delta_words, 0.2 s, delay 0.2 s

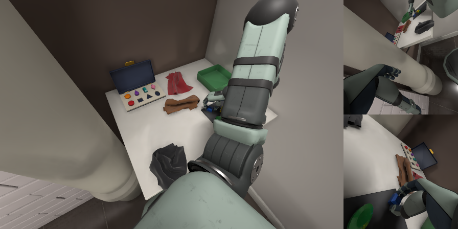R 196 524 416, -1 100 0, -91 -1 42, 23, tips 13 21 105, 19 57 105, 5 56 106, -8 34 52. L -385 387 -156, 0 100 1, -16 1 -99, 81, tips 13 10 103, 18 -89 104, 3 -90 105, -11 -90 102. Base. Head -46 54. Camera 552, 0 81 58, 100 0 0

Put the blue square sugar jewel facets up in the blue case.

R left 16 up 37 away 2 cw 2 close 15t500505499i500498500m500498499r500500500 L right 0 tipaway 0 B500500500
